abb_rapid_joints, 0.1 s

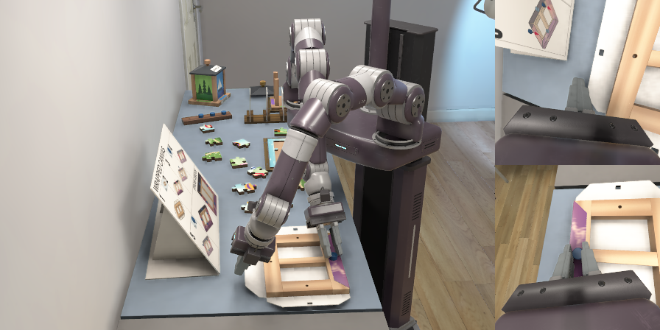R joints -53 35 58 70 158 27 9, 328 234 839, 25 62 -74, 92 -38 -1, 19. L joints 8 62 13 70 45 41 8, 566 156 853, 12 -45 -89, -77 52 -37, 0. Torso joints 749. Base. Camera 1219 1126 1692, -52 -74 -43, -81 59 -3
T_ROB_R: MoveAbsJ [-53.3,35.4,58.4,70.4,158.0,26.9,9.2], vmax, fine, tool0;
T_ROB_R: g_MoveTo 19.3;
T_ROB_L: MoveAbsJ [8.0,62.1,12.9,70.3,45.1,40.8,7.9], vmax, fine, tool0;
T_ROB_L: g_MoveTo 0.0;
Set_torso [749.5];
Set_base [0.0,0.0,0.0];

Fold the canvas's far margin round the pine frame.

T_ROB_R: MoveAbsJ [-53.4,36.7,58.3,69.6,158.2,26.2,9.1], vmax, fine, tool0;
T_ROB_R: g_MoveTo 0.0;
T_ROB_L: MoveAbsJ [7.7,63.0,13.1,69.6,45.7,40.4,7.1], vmax, fine, tool0;
T_ROB_L: g_MoveTo 0.1;
